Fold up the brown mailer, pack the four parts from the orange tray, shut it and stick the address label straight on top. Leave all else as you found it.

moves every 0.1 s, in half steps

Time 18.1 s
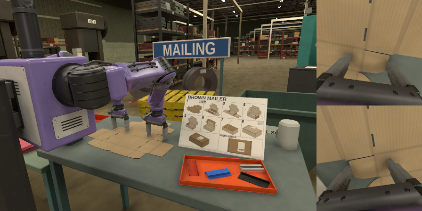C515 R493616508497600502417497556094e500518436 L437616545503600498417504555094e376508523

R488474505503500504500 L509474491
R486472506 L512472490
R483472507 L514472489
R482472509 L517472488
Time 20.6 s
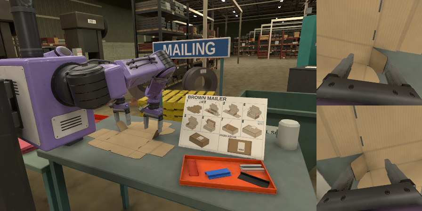C515 R487605512492600505417491555066e500513435 L443605541508600495417510555066e375502522

R458476530510500516500 L543476472489500486500
R462490528510500516485 L539490475490500484485
R464508522511500514500 L535506475490500484500
R467520521511500514495 L534520477490500484495
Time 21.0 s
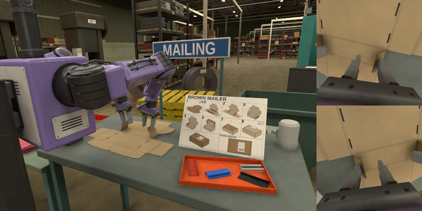C515 R481604516484598510418481555045e500513435 L450604537516598490418519555045e374504522

R470534519509500513500e501542503 L530534479491500487500
R473544518508500511500 L528544480492500489500
R479548514506500510500 L521548486493500492500
R486544511 L514546489495500493500
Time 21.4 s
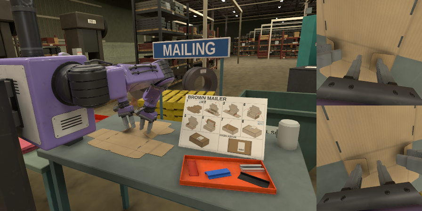C515 R476610519477596515420473554040e499520436 L454610534522596485420527554040e376510523

R493530505503500504500 L509530496
R495510502 L504508497
R496470503 L504470497e488486501
R489438499501500503460 L503438495500502500500e479466501
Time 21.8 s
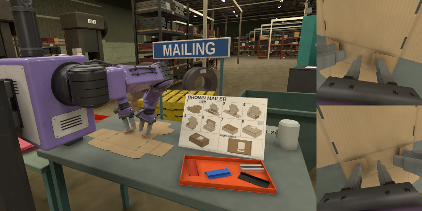C515 R475611520476596516420471553040e498522437 L456611533524596484420529553040e376512523

R463436475504500506500 L494436486504514500500
R431466445506500510500 L477462470508530502500
R415512428509500513500 L464488460510540503500
R423540435509500513500e526502475 L462500459510544503500
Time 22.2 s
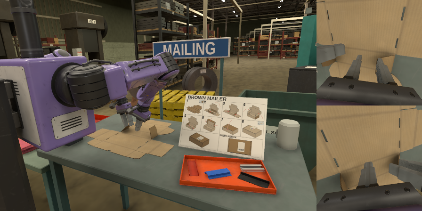C515 R466606513472594519422466552000e503514432 L453604529522596484428527564040e372506523

R449560454507500513500 L463502461510544503500
R473564473504500509500 L465504462509544504500
R496558487 L463502461511544505500
R504544491 L464502460512544504500
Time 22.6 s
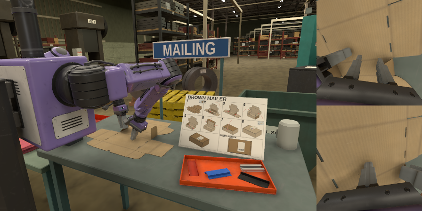C515 R459616507466591523424459551000e505519431 L446605522515598486450520584040e369503523

R505526494 L464502460512544504500e487488500
L466506461510542503540
L468508461509542504540
L470510462512544504540
